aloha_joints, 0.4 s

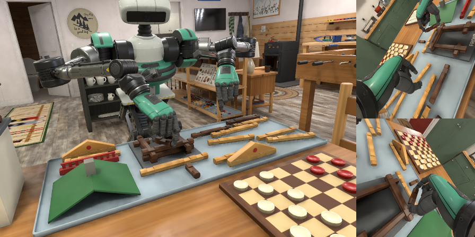R joints 94 44 -80 85 77 -56 10, 656 -140 82, 0 0 -100, 84 54 0, 32, tips 15 14 124, 15 79 125, 6 44 64, -9 40 57, -21 40 52. L joints 100 51 -83 108 74 -60 24, 571 105 119, 0 0 -100, -82 57 0, 13, tips 15 -27 124, 15 -67 125, 7 -43 74, -10 -40 66, -21 -40 59. Torso joints 153. Base. Camera 1216 -326 340, -88 36 -32, 40 91 -6
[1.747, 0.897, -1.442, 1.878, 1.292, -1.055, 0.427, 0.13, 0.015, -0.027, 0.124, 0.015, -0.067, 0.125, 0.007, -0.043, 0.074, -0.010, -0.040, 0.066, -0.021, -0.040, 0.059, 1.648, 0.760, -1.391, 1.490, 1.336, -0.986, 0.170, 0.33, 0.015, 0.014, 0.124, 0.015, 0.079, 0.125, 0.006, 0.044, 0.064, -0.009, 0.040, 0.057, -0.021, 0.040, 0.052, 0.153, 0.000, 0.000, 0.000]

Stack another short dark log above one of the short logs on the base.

[1.748, 0.897, -1.442, 1.878, 1.292, -1.056, 0.428, 0.13, 0.015, -0.027, 0.124, 0.015, -0.067, 0.125, 0.007, -0.043, 0.073, -0.010, -0.040, 0.066, -0.021, -0.040, 0.059, 1.619, 0.806, -1.347, 1.608, 1.629, -1.036, -0.315, 0.18, 0.015, 0.023, 0.123, 0.015, 0.070, 0.124, 0.006, 0.045, 0.063, -0.010, 0.043, 0.056, -0.021, 0.042, 0.051, 0.153, 0.000, 0.000, 0.000]
